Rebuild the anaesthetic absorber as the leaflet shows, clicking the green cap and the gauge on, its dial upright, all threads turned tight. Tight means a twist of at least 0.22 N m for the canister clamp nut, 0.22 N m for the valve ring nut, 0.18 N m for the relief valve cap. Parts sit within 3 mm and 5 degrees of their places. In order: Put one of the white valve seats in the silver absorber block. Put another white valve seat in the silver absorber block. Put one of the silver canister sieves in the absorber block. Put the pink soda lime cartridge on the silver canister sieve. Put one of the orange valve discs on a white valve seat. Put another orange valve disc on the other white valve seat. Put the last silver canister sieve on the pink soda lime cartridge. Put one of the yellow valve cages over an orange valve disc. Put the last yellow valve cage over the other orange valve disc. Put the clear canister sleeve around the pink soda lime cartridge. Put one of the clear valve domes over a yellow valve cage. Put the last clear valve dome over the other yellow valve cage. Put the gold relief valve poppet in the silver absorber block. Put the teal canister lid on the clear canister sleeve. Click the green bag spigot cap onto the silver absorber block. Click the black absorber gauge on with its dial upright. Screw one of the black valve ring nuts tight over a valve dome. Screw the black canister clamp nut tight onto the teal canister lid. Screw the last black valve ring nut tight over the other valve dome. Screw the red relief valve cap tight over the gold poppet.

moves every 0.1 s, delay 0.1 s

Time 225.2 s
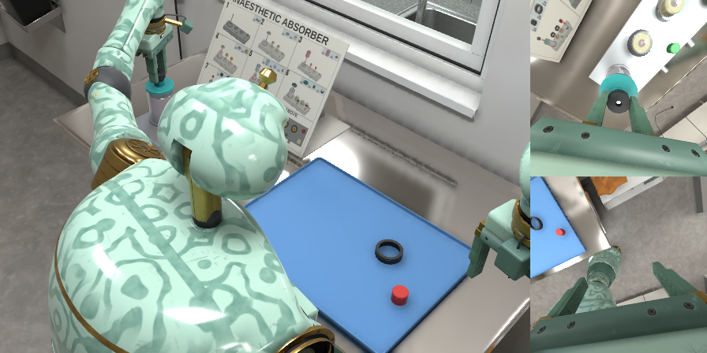C541 R582662372500600501555501416110e584634306 L437707580502600500448501415034e424672511

L500498500501555500500
L500498500500555500500
L500498500501554500500
L500498500501554500500
L500498500500555500500
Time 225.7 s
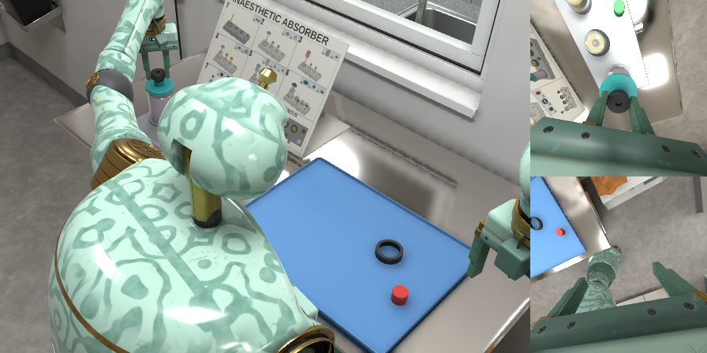C541 R582662372500600501555501416110e584634306 L437708580502600500400502502034e425674511

L500498500500555500500
L500498500501554500500
L500498500501550500511
L500498500500531500500
L501498500500510500500
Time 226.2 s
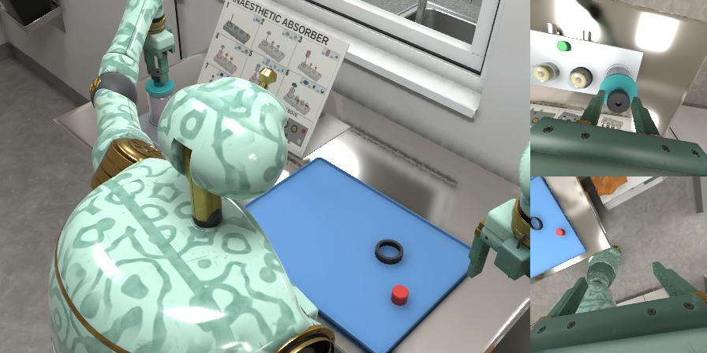C541 R582662372500600501555501416110e584634306 L437707580502600500439501579045e427675512

L500500500
L499500500500496500500
L499500500500477500500
L500500500500456500500
L500500500500447499500
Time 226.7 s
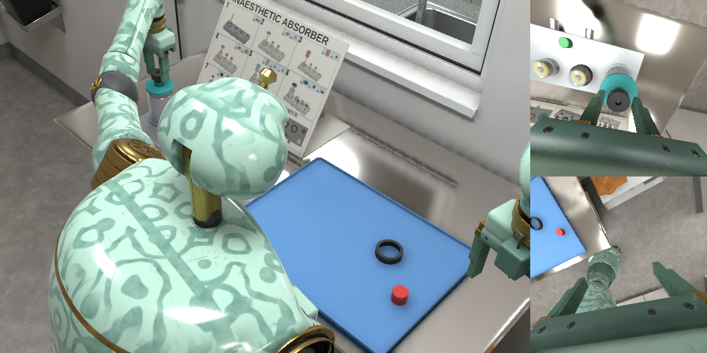C541 R582662372500600501555501416110e584634306 L437707580502600500416501555045e427675512

L500499499500446499500
L499499499500445500500
L500500500500446500500
L500500500500446500500
L499499499500446500500
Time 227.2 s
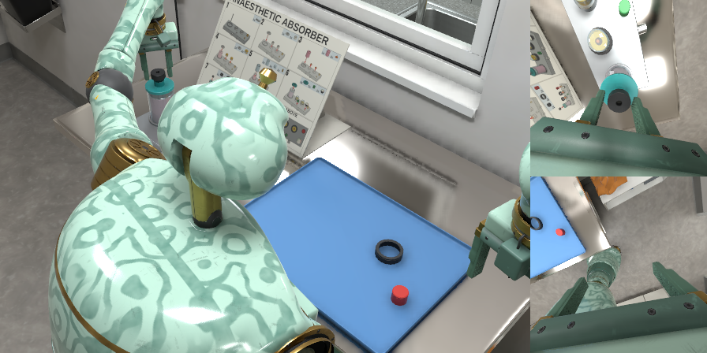C541 R582662372500600501555501416110e584634306 L437707580502600500410502456045e425673511

L500499499500446500500
L500500500500446499500
L500499500500445499500
L500499499499446500500
L500500499499446500500
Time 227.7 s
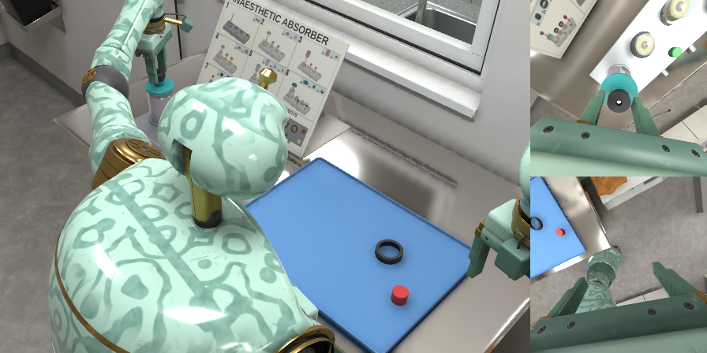C541 R582662372500600501555501416110e584634306 L437707580502600500493500400045e423671511

L500500500500445500500
L499500500500445500500
L499499500500446499500
L500499499500446499500
L500500499500446500500
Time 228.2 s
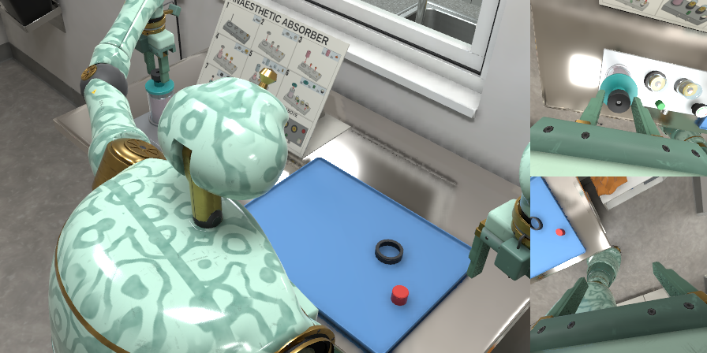C541 R582662372500600501555501416110e584634306 L437707580502600500582499443045e422670511

L500500500500446500500
L500499500499446499500
L499499499499446499500
L500500499500446500500
L500500500500445500500
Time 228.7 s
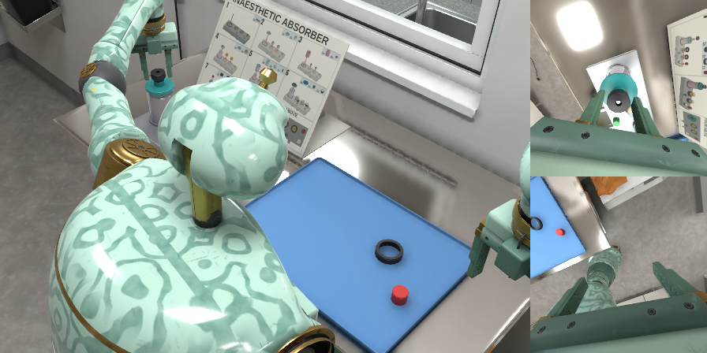C541 R582662372500600501555501416110e584634306 L437707580502600500591498542045e422669511

L500500500500445500500
L500499500500446500500
L499499499500446500500
L499500499500446500500
L499500500500449500500
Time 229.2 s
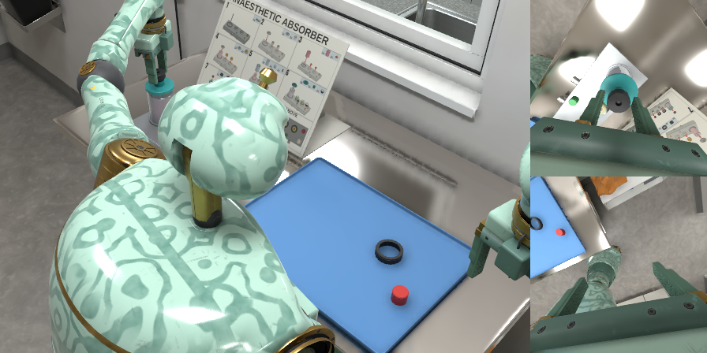C541 R582662372500600501555501416110e584634306 L437707580501600500509500600045e421668510

L500499500500468499500
hold
L500499499500499500500
L500500500500500500477
L500500500
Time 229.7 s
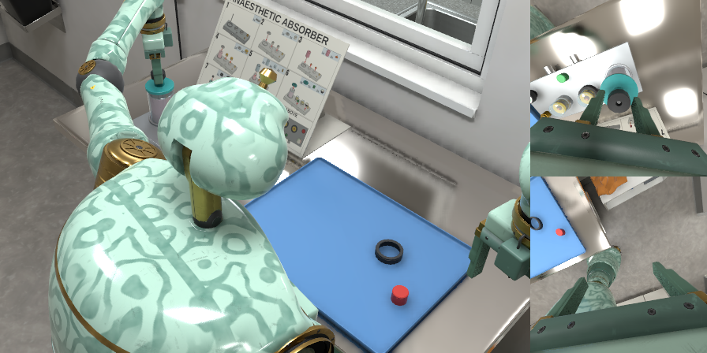C541 R582662372500600501555501416110e584634306 L437707580502600500481500598038e421668510

hold
hold
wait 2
L500499500500524500500
L500499500500547500500
L500499500501554500500
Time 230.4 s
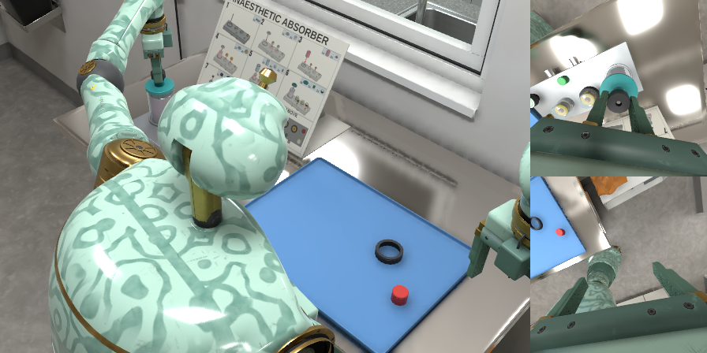C541 R582662372500600501555501416110e584634306 L437707580502600500506500600034e422668511

L500499500501554500500
L500499500500554500500
L500499500501554500500
L500499500501554500500
L500499500500554500500
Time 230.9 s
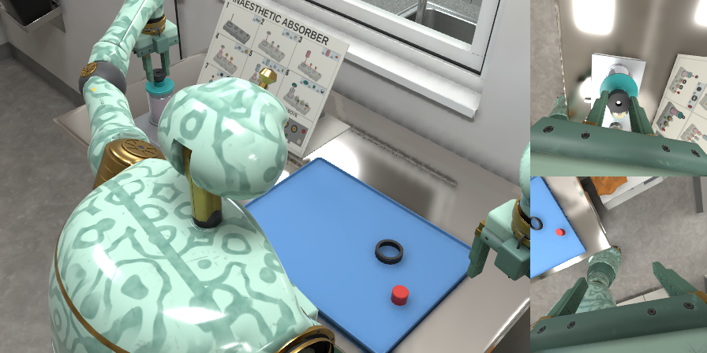C541 R582662372500600501555501416110e584634306 L437707580502600500589498546034e422669511

L500499500500554500500
L500499500501555500500
L500499500501555500500
L500499500500554500500
L500499500500554500500
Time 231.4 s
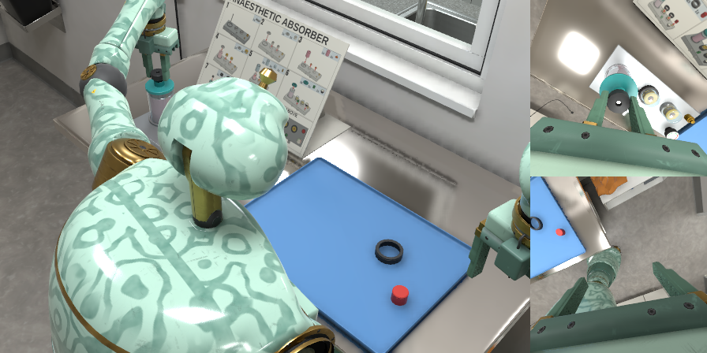C541 R582662372500600501555501416110e584634306 L437708580502600500584499446034e423670511

L500499500500554500500
L500499500500554500500
L500499500500555500500
L500499500500555500500
L500499500500554500500
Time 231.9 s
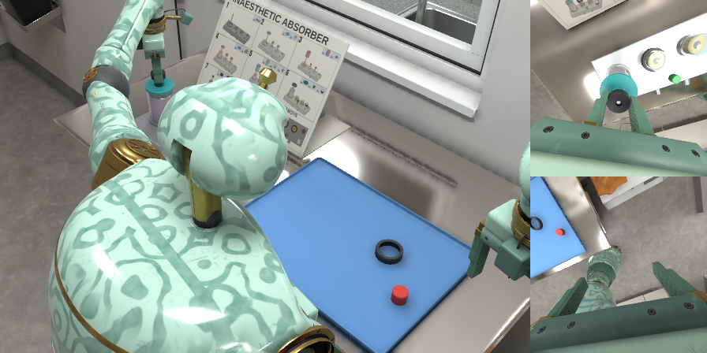C541 R582662372500600501555501416110e584634306 L437708580502600500496500400034e424672511

L500499500500554500500
L500499500500555500500
L500498500500555500500
L500498500500555500500
L500498500501554500500
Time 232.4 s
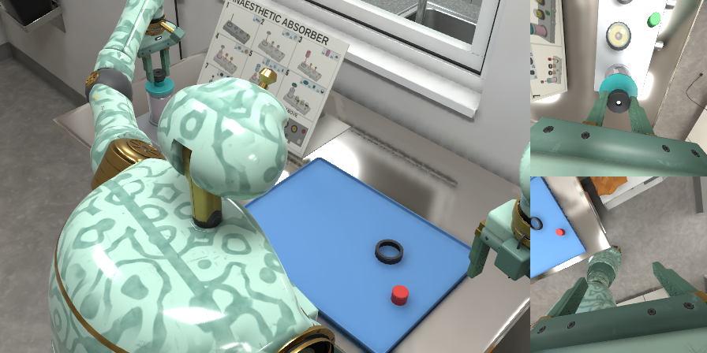C541 R582662372500600501555501416110e584634306 L437708580502600500412502453034e425674511

L500498500501554500500
L500498500500554500500
L500498500500554500500
L500498500501555500500
L500498500501551500512
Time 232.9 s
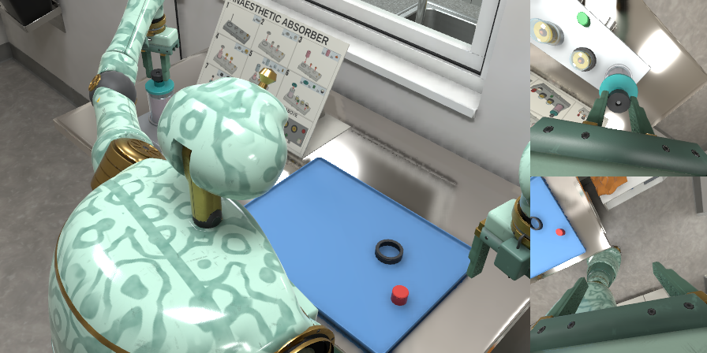C541 R582662372500600501555501416110e584634306 L437708580502600500414502552034e426675512

L500498500500531500500
L500498500500511500500
hold
L500500500500496500500
L500500500500476500500
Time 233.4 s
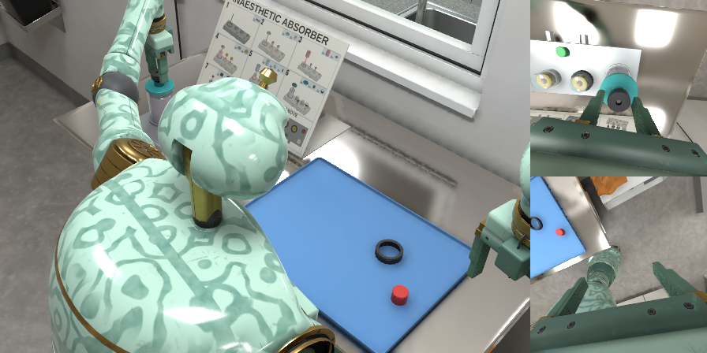C541 R582662372500600501555501416110e584634306 L437707580502600500440501580046e427676512

L500500500500456500500
L499499499500447500500
L499499499500446500500
L500500500500446500500
L500500500500445499500
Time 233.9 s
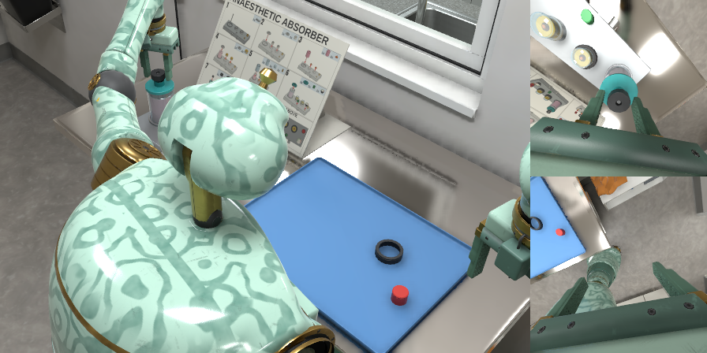C541 R582662372500600501555501416110e584634306 L437707580502600500400502506046e426674511

L500500500500446499500
L499499499500446500500
L499499499500446500500
L500500500500446500500
L500499500499446500500
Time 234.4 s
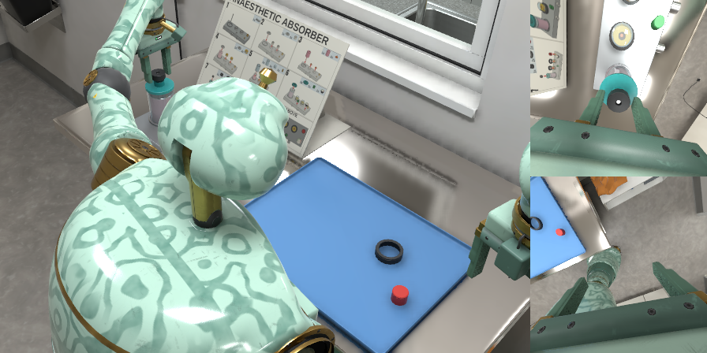C541 R582662372500600501555501416110e584634306 L437708580502600501444502417046e424672511

L500499499499445500500
L500500499500446500500
L499500500500446500500
L499500500500446499500
L501500499500445499500
